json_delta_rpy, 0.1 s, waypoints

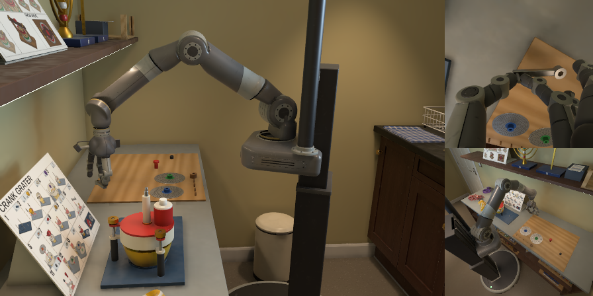R 670 218 101, 1 -1 -100, 72 -70 1, 2, tips 0 -15 175, 30 94 176, 0 11 178, -30 94 177. Base. Camera -135 1535 672, 24 -93 -28, -96 -26 3

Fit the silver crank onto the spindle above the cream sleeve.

{"arm": {"position": {"x": -39.0, "y": 33.2, "z": 25.1}, "rotation": {"roll": -1.1, "pitch": -0.5, "yaw": 19.8}, "grip": 0.00, "thumb": {"thumb_x": 0.0, "thumb_y": 9.9, "thumb_z": -3.8}, "index": {"index_x": 0.0, "index_y": 0.1, "index_z": -0.1}, "middle": {"middle_x": 0.0, "middle_y": -17.5, "middle_z": -8.2}, "ring": {"ring_x": 0.0, "ring_y": -0.1, "ring_z": 0.1}}}
